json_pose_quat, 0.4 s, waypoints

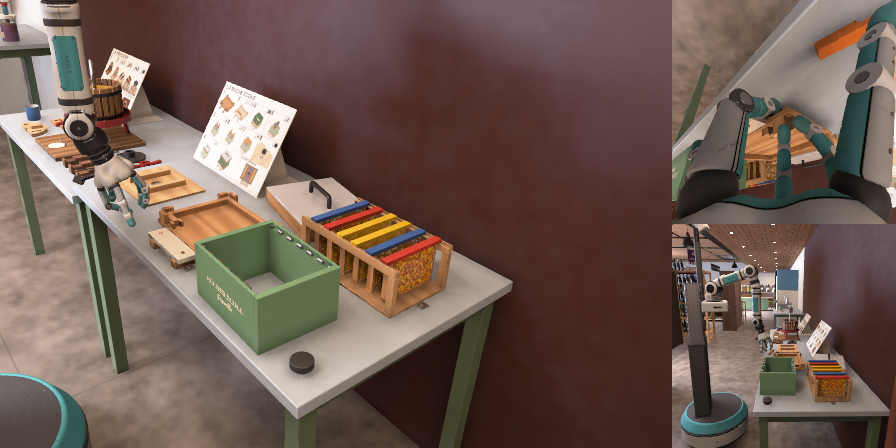R 477 -218 76, 33 -24 -91, 86 -32 39, 25, tips 0 -21 145, 109 -35 133, 11 16 145, -12 17 145, -111 -36 131. Base. Camera -312 -1349 718, 75 48 -46, 56 -83 6
{"arm": {"position": [0.477, -0.218, 0.076], "rotation": [0.195, 0.809, 0.550, 0.068], "gripper": 0.025, "thumb": [0.000, -0.021, 0.145], "index": [0.109, -0.035, 0.133], "middle": [0.011, 0.016, 0.145], "ring": [-0.012, 0.017, 0.145], "little": [-0.111, -0.036, 0.131]}, "base": [0.000, 0.000, 0.000]}

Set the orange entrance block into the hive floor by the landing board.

{"arm": {"position": [0.532, -0.092, 0.048], "rotation": [0.002, 0.863, 0.505, 0.001], "gripper": 0.029, "thumb": [0.000, -0.023, 0.146], "index": [0.113, -0.036, 0.129], "middle": [0.014, 0.019, 0.146], "ring": [-0.014, 0.018, 0.146], "little": [-0.113, -0.037, 0.129]}}
